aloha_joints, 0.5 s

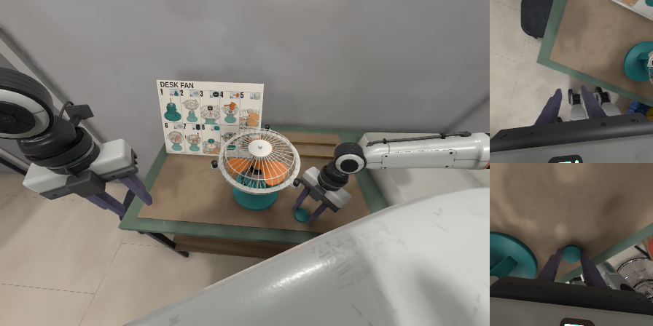R joints 72 82 -107 127 79 -57 118, 272 -293 29, -7 23 -97, -96 -27 0, 48. L joints 111 42 -106 118 103 -81 -103, 387 156 221, 0 0 -100, 7 -100 0, 49. Torso joints 376. Base. Head -21 51. Camera 141 -27 579, 58 -22 -78, -36 -93 0
[1.932, 0.731, -1.855, 2.056, 1.790, -1.416, -1.801, 0.38, 1.263, 1.439, -1.871, 2.213, 1.383, -1.002, 2.061, 0.37, 0.376, 0.000, 0.000, 0.000, -0.367, 0.895]

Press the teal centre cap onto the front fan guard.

[1.932, 0.732, -1.855, 2.056, 1.790, -1.416, -1.800, 0.38, 1.299, 1.476, -1.831, 2.256, 1.427, -1.065, 2.056, 0.29, 0.376, 0.000, 0.000, 0.000, -0.367, 0.895]
